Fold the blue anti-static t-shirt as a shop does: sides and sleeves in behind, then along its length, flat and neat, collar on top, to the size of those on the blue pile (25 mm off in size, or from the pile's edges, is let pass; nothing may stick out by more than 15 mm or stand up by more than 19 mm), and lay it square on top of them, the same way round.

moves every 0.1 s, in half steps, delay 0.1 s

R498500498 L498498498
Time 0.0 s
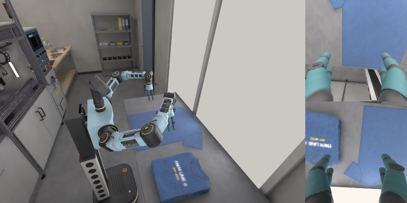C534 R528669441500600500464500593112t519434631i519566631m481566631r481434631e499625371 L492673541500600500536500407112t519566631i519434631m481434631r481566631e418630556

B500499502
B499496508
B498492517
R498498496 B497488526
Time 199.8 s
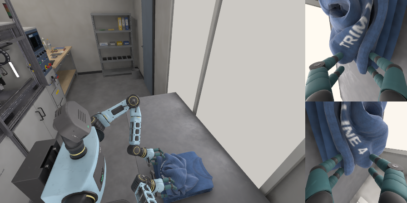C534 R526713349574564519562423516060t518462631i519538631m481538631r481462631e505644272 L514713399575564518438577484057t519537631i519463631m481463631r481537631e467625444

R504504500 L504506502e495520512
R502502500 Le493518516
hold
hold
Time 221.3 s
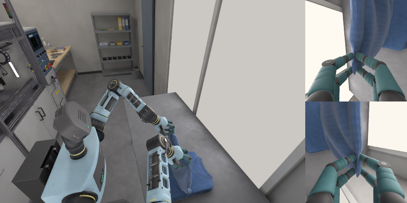C534 R542649352563576516574435518003t518493630i519512631m481513631r481492629e499616268 L529649403563576516426565481001t519506630i519489630m481489631r481508629e443602451

R526450507500500502500e497480522 L526450507500500502500
R524450505500500502500 L524452505
R522454505 L522454505498500502500m500511495
R520456505500500502500 L520456505
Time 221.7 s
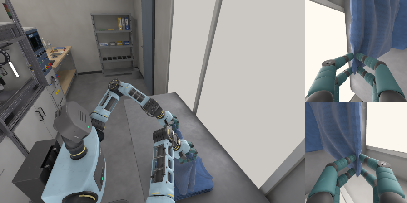C534 R547640354561577516575437518003t518493630i519512631m481513631r481492629e498613272 L534641404561577516425563481001t519506630i519489630m481489630r481508629e444600448

R520460503m500487494 L520460505500500502500
R518464503 L520464505
R516468503500500500500 L518466503
R514470503 L514470501500500500500
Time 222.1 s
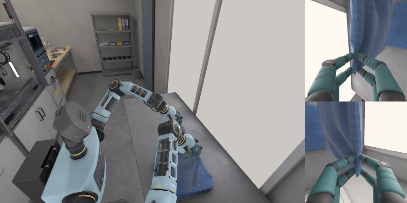C534 R551633355560578515576438518003t518493630i519512631m481513631r481492629e498611275 L538634406560578515424562481001t519506630i519489630m481489630r481508629e446599446

R512472503500500500500 L512474501
R510476502 L510478504
hold
R502492498500500500500 L500492500
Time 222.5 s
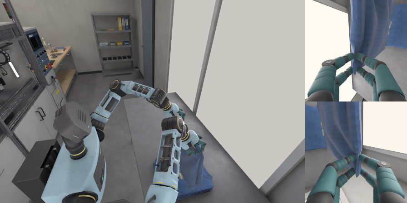C534 R554629355560579515576438518003t518493630i519512631m481513631r481492629e498610278 L541629406560579515424562481001t519506630i519489630m481489630r481508629e448598444

hold
R498498498
hold
hold
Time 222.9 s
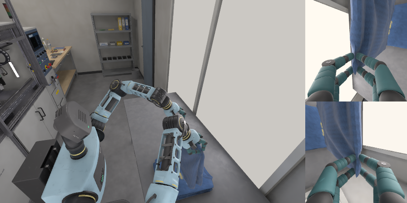C534 R554628355560579515577438519003t518493630i519512631m481513631r481492629e498609278 L542628406560579515424562481001t519506630i519489630m481489630r481508629e448598443

hold
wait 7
R506498500500500498500 L506498500
R514498503500500496500 L516498503500500498500e507498490
R526500505502500494500 L526500505502500494500
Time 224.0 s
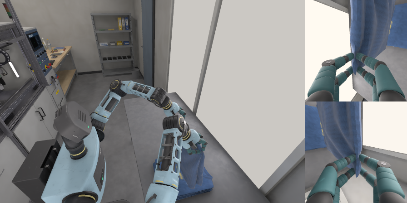C534 R555628355560579515576438519003t518493630i519512631m481513631r481492629e498609279 L542628406560579515424562481001t519506630i519489630m481489630r481508629e448598443

R532500506502500492500 L532500506502500492500
R538500508502500492500 L538500506502502490500
R542500508502500490500 L544500508504500490500
R549500510503500488500e505504518 L549500510503500488500
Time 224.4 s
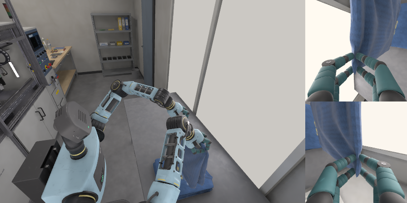C534 R560628357563576516574435518003t518493630i519512631m481513631r481492629e499610281 L548628407563576516426564481001t519506630i519489630m481489630r481508629e450599441

R551502510503500486500 L551502512503500488500
R555502509505500486500 L555502511503500486500
R557502511505500486500 L557504511503502486500
R559504511503500486500 L559502511503502484500
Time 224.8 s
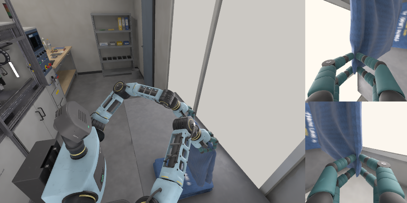C534 R570629359568572517570430517003t518493630i519512631m481513631r481492629e499612284 L557629410567572517430569482001t519506630i519489630m481489630r481508629e455600439

R559504511503500484500 L561504513505500484500
R559504513503500484500 L561504513505500484500
R561504511505500482500 L561504513505500484500
R561506513505500482500 L561506513503502482500
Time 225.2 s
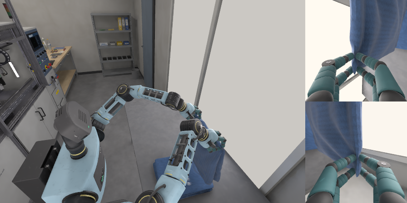C534 R581629361573566518564425515003t518493630i519512631m481513631r481492629e501614289 L569630412573566518436575484001t519506630i519489630m481489631r481508629e460603436

R561508511505500482500 L561508513503502482500
R559510513505500482500 L561512513505500480500
R559514513505500482500 L561514513505500480500
R555516511505500482500 L557516511505500482500
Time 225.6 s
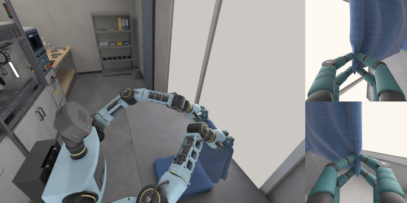C534 R592631364579558519556419513003t518493630i519512631m481513631r481492629e502618295 L580631415579558519444581486001t519506630i519489630m481489631r481508629e465607433

R551518510503500482500 L551516510503502484500
R543518510503500486500 L543518510503500486500
R534518508503500488500 L534518508503500488500
R526518507 L526518507
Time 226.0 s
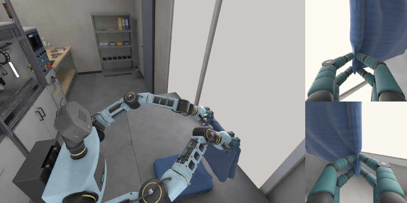C534 R602634366584550520549413512003t518493630i519512631m481513631r481492629e502622301 L590634417584550520451586488001t519506630i519489630m481489631r481508629e470612429

R520520503502502494500 L520518503502500494500
R514520501 L516520503
R510520502500500496500 L512520501
R506520502 L508522502500500498500
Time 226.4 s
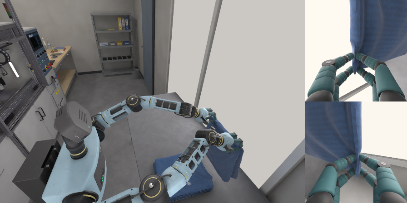C534 R607638367586547520546412510003t518493630i519512631m481513631r481492629e502626306 L595638418586547521454588489001t519506630i519489630m481489631r481508629e473616426

R504518500 L504520502
R502516498502500498500 L502516500
R498514498 L500512500502500498500
hold
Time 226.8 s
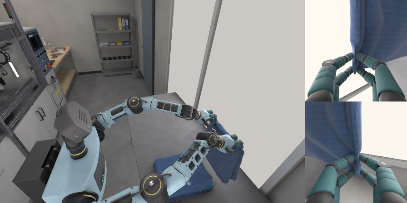C534 R609641368586546521545411511003t518493630i519512631m481513631r481492629e502628308 L597642419586546521455589489001t519506630i519489630m481489631r481508629e474618425

L496502498
hold
hold
hold
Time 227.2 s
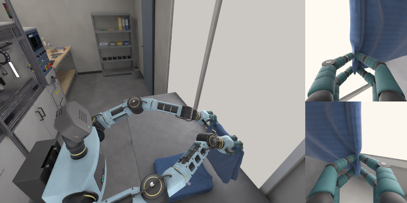C534 R610642368587546521544411510003t518493630i519512631m481513631r481492629e502629308 L597643419586546521456589489001t519506630i519489630m481489631r481508629e474618425

hold
hold
R492498494 L494496496
L492496496
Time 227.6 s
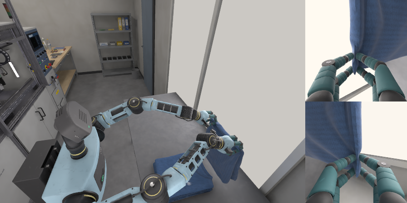C534 R610642368587546521544411510003t518493630i519512631m481513631r481492629e502629308 L597643419586546521456589489001t519506630i519489630m481489631r481508629e474618425

R492498494
hold
hold
hold
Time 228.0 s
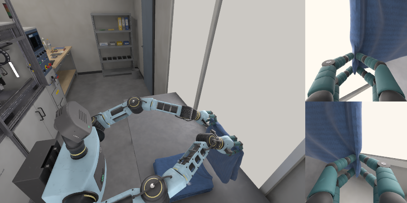C534 R609642367587546521544411510003t518493630i519512631m481513631r481492629e503628307 L597642418586546521456589489001t519506630i519489630m481489631r481508629e474618426

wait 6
R494506496 L494508498
R492516496e502502498 L494516498
R490524494 L492524496
R488526495498500502500 L488526497498500502500e502502500
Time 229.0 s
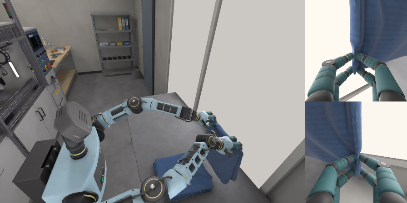C534 R609644367587545521544411510003t518493630i519512631m481513631r481492629e503629306 L597644418586546521456589489001t519506630i519489630m481489631r481508629e474618426

R486526493 L484526495
R480524493498500504500 L480522493498500504500
R471522489498500506500 L472520491498500506500
R463518488498500508500 L463516490498500508500
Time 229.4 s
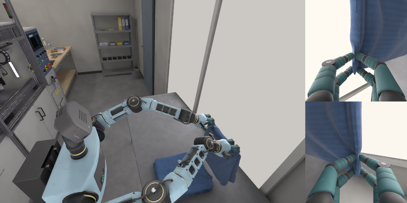C534 R607649366586547520546412511003t518493630i519512631m481513631r481492629e504629302 L594649417586547521454588488001t519506630i519489630m481489631r481508629e473618427

R455514486498500510500 L455514490498500508500
R451512486498500510500 L449514486498500510500
R449514486498498510500 L447514487498500510500
R449514486498498510500 L449514486498500510500
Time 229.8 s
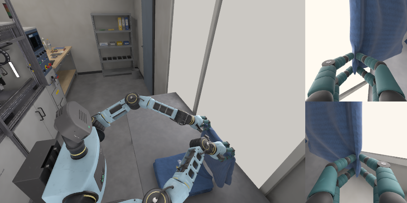C534 R600652365583552520550414512003t518493630i519512631m481513631r481492629e505628295 L587652416583552520450586488001t519506630i519489630m481489631r481508629e470615431

R449516486498498510500 L449514486498498510500
R449514486498500508500e499490470 L449516486496498510500
R449516486496500508500 L449516486
R449516486496500508500 L449516488498500508500
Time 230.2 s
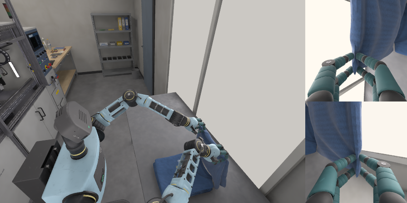C534 R591655362580556520554417513003t518493630i519512631m481513631r481492629e505626287 L579655413580556520445583486001t519506630i519489630m481489631r481508629e466612435

R449516486498500510500 L449516488498500508500
R451516486498500508500 L449516488498500510500
R453516488498500508500 L451518486498500508500
R453516488498500508500 L453516488498500508500
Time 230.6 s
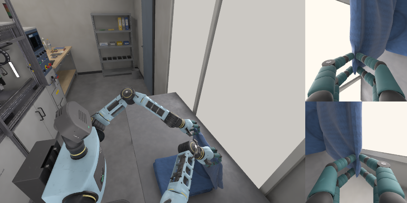C534 R583658360578560520558420514003t518493630i519512631m481513631r481492629e504625282 L570658411578560519442580485001t519506630i519489630m481489631r481508629e463610439

R455514488498500508500 L455516488498500508500
R457514488498500508500 L457514490498500508500
R459514490498500506500e497494488 L459514490498500506500
R461514490498500506500 L461514490498498506500
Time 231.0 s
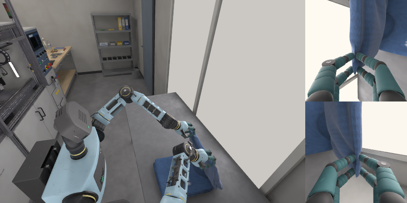C534 R575661358575563519562423515003t518493630i519512631m481513631r481492629e504626278 L563661410575564519438577485001t519506630i519489630m481489631r481508629e460609442

R466512492498500506500 L465512490498500506500
R470512491498500506500 L468512492498500506500
R474510493 L474510493
R478508493498500504500 L478508495
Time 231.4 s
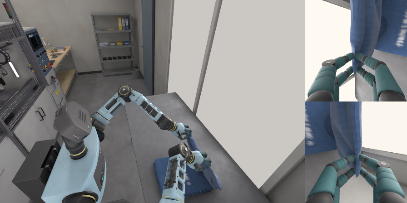C534 R570664357573566519564425516003t518493630i519512631m481512631r481492629e503625275 L557664408573566518436575484001t519506630i519489630m481489631r481508629e458609444

R484504497 L484504495500500502500
hold
L496498498
hold
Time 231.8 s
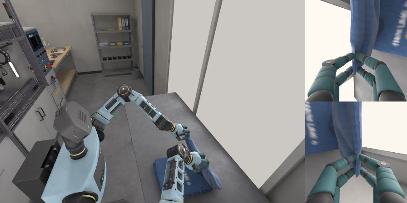C534 R568665357572567518565426516003t518493630i519512631m481512631r481492629e503625274 L555665407572567518435574484001t519506630i519489630m481489631r481508629e457608444

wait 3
R498498500
R500498500
hold
hold
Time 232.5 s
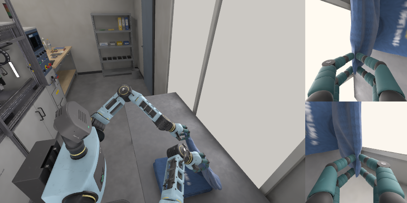C534 R568665357572567518565426516003t518493630i519512631m481512631r481492629e503625274 L555665408572567518435574484001t519506630i519489630m481489631r481508629e457608444

hold
R490498496 L488498497500500502500
R480498495500500502500 L480500495
R472498491 L474500491500500502500
R470500491500500504500 L470502491498500504500e492492500
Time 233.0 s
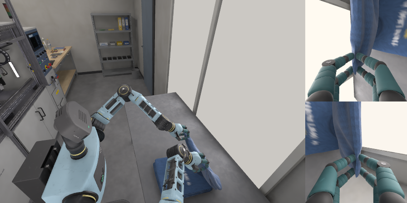C534 R567665357572567518565426516003t518492630i519512631m481512631r481492629e503625274 L554665407572568518434574484001t519506630i519489630m481489631r481508629e457608445

R469504489498500504500 L470502491
R472506491498502506500 L472506491498500506500
R476512493 L474512493
R478520495498500506500 L478522495498500506500
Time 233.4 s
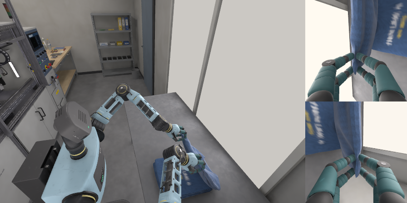C534 R562665355570569518567428516003t518492630i519512631m481512631r481492629e502625271 L549665406570569517433572483001t519506630i519489630m481489631r481508629e455607445

R480534495498500506500e502508498 L480532495498500506500
R482542495498500506500e502508498 L482542495498498506500
R482548495498500506500 L480546495498500506500
R480548495498500506500 L478548495498500506500
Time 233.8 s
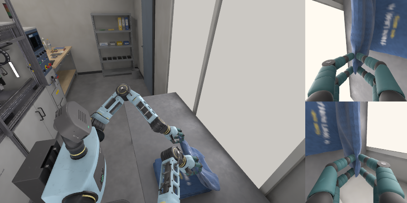C534 R559671354568572517570430517003t518492630i519512631m481512631r481492629e503626271 L546671405568572517430570482001t519506630i519489630m481489631r481508629e455608446

R476546495498500506500 L476546495498500506500
R472542495498500506500 L474542495498500506500e508524508
R468540494498500506500 L470540493500500506500e507530514
R466540494498500506500 L466540494498500506500e505528514
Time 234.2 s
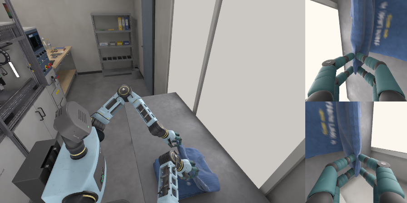C534 R555679354565574516572433518003t518492630i519512631m481512631r481492629e503629270 L542679404565574516428567482001t519507630i519489630m481489630r481508629e456611447

R466538494498500506500 L466538494498500506500e504522510
R466538494498500506500 L466538494498500506500
R466538492498500506500 L466538492498500506500
R466536492498500506500 L466536494498500506500
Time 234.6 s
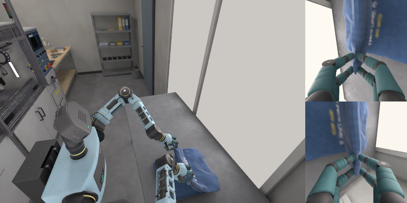C534 R549686353563576516574435518003t518492630i519512631m481512631r481491629e503631270 L536686403562577515426564481001t519507630i519489630m481489630r481508629e457615449

R468536492498500506500 L466536494498500506500
R468534494500500506500 L468534494500500506500
R470534493500500506500 L470534493500500506500
R472530495498500506500e502510502 L472530493
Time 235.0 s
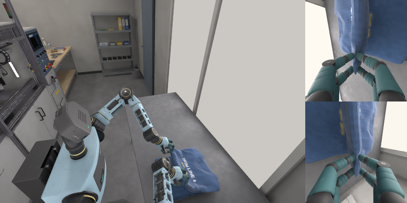C534 R544693351560579515576438519003t518492630i519511631m481512631r481491629e504634269 L531693402560579515424561481001t519507630i519489630m481489630r481508629e457617450

R474530495498500506500e502506502 L472528493498500504500e504522506
R474526495 L474526495498500504500e503532512
R476524495500500504500 L476526495498500504500e502528510
R478520495498500504500 L478522495498500504500e502520506
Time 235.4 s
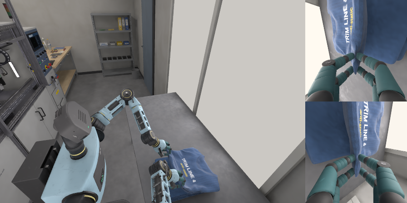C534 R539699351557581515578441519003t518492631i519511631m481512631r481491629e504635269 L526698401557581515422559480001t519507630i519489630m481489630r481508629e458620451

R480518495 L480520497
R482516497 L484514497500500504500
R488510497500500502500 L488508497500500502500
hold
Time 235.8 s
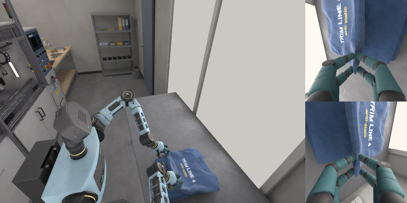C534 R536702350556582514579442520003t518492631i519511630m481512631r481491629e504636269 L523702401556582514421557480001t519507630i519489630m481489630r481508629e458623452

hold
L498500500
hold
R498498500 L498498500
R498488500 L498488498
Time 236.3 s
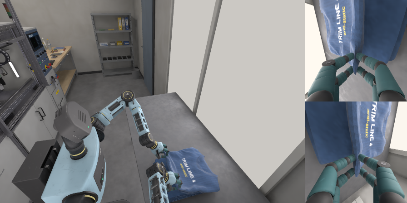C534 R535703350555582514580443519003t518492631i519511630m481512631r481491629e504637268 L522703400555582514420557480001t519507630i519489630m481489630r481508629e458623452

R498476500 L500476498
R500466498 L500464498
R500458498 L500458500
R500452498 L500454498
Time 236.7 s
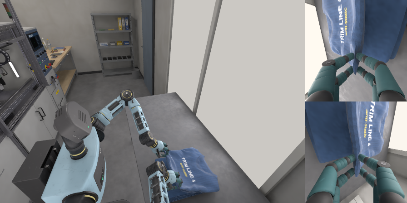C534 R535699350555582514580443520003t518492631i519511630m481512631r481491629e504636268 L523699400555582514420557480001t519507630i519489630m481489630r481508629e457622452

R500448498 L502450498
R500446498e494470494 L500446498
R500442496 L500440498
R500438496 L500438496
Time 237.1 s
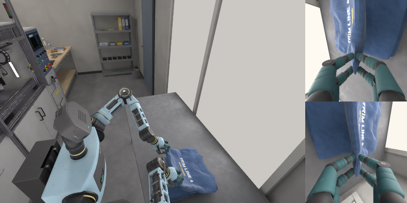C534 R536690350555582514580443520003t518492631i519511630m481512631r481491629e503632267 L523690400555582514420557480001t519507630i519489630m481489630r481508629e455618453

R500436494500502500500 L500436496
R500436494 L502436496
R500434494 L502434494500502500500e488474497
R500434494 L502434494e488472495
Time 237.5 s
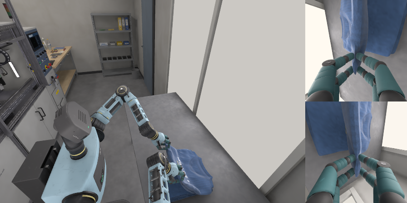C534 R536679349555582514580443519003t518492631i519511630m481512631r481491629e501627265 L524679400555582514420557480001t519507630i519489630m481489630r481508629e452615453

R498432494 L500432494
R498432492 L498432494
R496432492 L498432492
R492432490498502502500 L494432490500500502500
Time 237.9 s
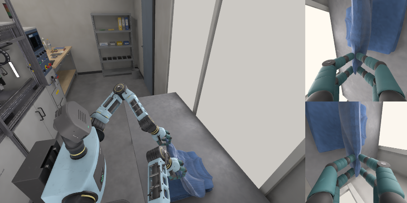C534 R536667348555582514580443519003t518492631i519511630m481512631r481491629e500623264 L524667399555582513420557480001t519507630i519489630m481489630r481508629e449610453

R487432489498502506500 L489430489500502506500
R481432485498502508500e488472499 L481432487498502508500
R475432483498502510500e486470497 L477434485498502510500
R469436483496502510500e486472497 L473438481496500510500
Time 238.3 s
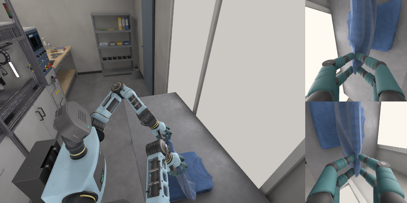C534 R534656346553584513582446519003t518492631i519511630m481512631r481491629e498618263 L522656397553584512418554481001t519507630i519489630m481489630r481508629e447607451

R467442484497500512500e488476499 L471442481497500512500
R467450484497500512500 L469450482499500512500
R467458482497502512500 L469458483499502512500
R465466482496502510500 L465466484498502510500
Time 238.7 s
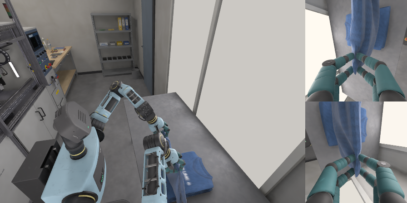C534 R529646343547588511586452519003t518492631i519511630m481512631r481491629e495614262 L517646394547588511414548480001t519507630i519489630m481489630r481508629e446603450

R463470484496502510500 L463470486498500510500
R459474484496502510500 L461474484498500510500e492484492
R457478484496502510500 L459478484498500510500e492486494
R455482484498500510500 L457480484496502510500e490488496
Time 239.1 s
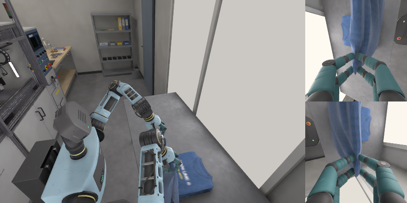C534 R522641340541591509589458519003t518492631i519511630m481512631r481491629e494612262 L511641391541591509412542480001t519507630i519489630m481489630r481508629e445601448

R457484484498500510500 L457482486498502510500
R459486486498500508500 L459486486498500510500
R461490486496502508500 L461490488498500508500
R463492488498502508500 L465494488498500506500
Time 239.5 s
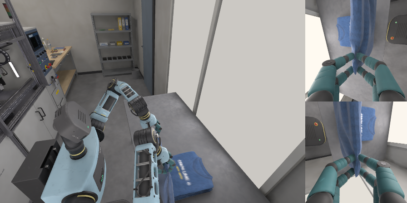C534 R515638337537593508591462519003t518492631i519511630m481512631r481491629e492610260 L504638388536593508409537480001t519507630i519489630m481490630r481509629e443599448

R467494490 L469494489498500506500
R478496493498500504500 L480496495
L488498497
hold
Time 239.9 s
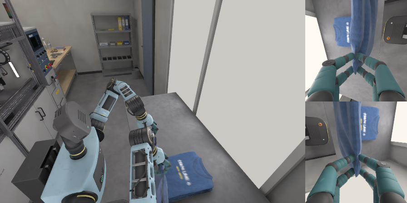C534 R510638336534594507592465519003t518492631i519511630m481512631r481491629e491610259 L499638387534594507408534480001t519507630i519489630m481490630r481509629e442598448

hold
R498500500
hold
hold
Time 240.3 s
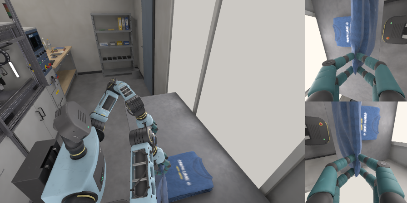C534 R510638336533594507592466519003t518492631i519511630m481512631r481491629e491610259 L499638387533594507408534480001t519507630i519489630m481490630r481509629e442598448

L498498500
L500500500
hold
hold
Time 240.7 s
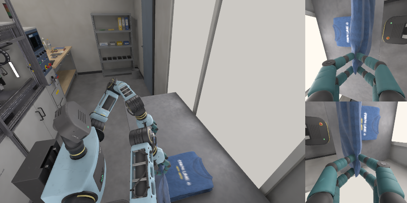C534 R510638336533594507592466519003t518492631i519511630m481512631r481491629e492610259 L499638387533594507408534480001t519507630i519489630m481490630r481509629e442598448

hold
hold
hold
B499504500
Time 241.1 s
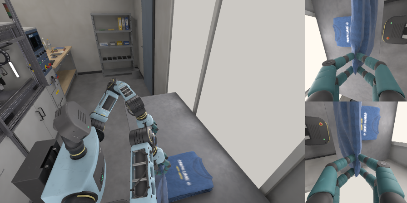C534 R510638336533594507592466519003t518492631i519511630m481512631r481491629e492610259 L499638387533594507408534480001t519507630i519489630m481490630r481509629e442598448

B496510501
B494517502
B492524502
L492498508 B489532502
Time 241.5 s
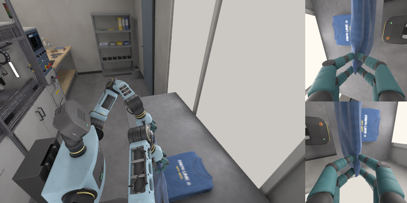C534 R508638340533594507592466519003t518492631i519511630m481512631r481491629e490610263 L497638391533594508408534480001t519507630i519489630m481490630r481509629e440598451

B487538503
B485543504
B483548504
B482553504
